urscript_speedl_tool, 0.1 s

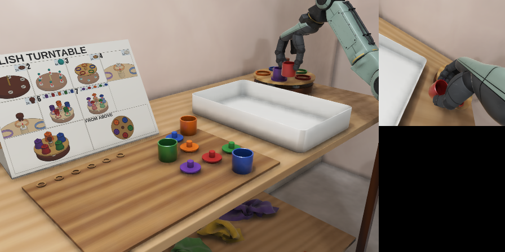R 361 300 1306, -1 100 -1, -51 0 86, 43, tips 20 25 149, 31 87 150, 8 87 150, -14 51 68. Base. Camera 1245, 0 38 92, 100 1 0

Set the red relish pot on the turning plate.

speedl(in_tool([-0.217, 0.098, 0.028, 0.00, -0.01, 0.49]), a=5)
rq_move(193)
set_thumb([0.000, 0.000, 0.000])
set_index([0.000, 0.000, 0.000])
set_middle([0.000, 0.000, 0.000])
set_ring([0.000, 0.000, 0.000])
set_base([0.000, 0.000, 0.00])
